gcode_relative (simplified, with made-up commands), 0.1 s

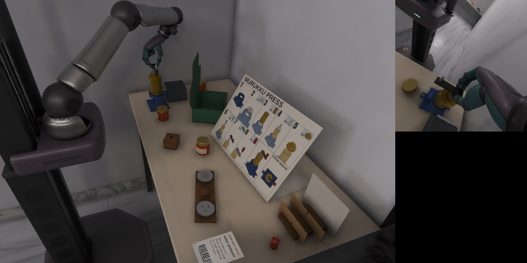R 422 404 228, -1 -2 -100, -100 4 1, 18, tips 15 30 124, 24 63 125, 6 63 125, -10 42 56, -22 42 51. Base. Camera 213 -826 731, 27 76 -59, 94 -33 1

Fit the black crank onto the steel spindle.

G91 G1 X0.1 Y0.0 Z-2.3 A0.0 B0.0 C0.0 S3.5
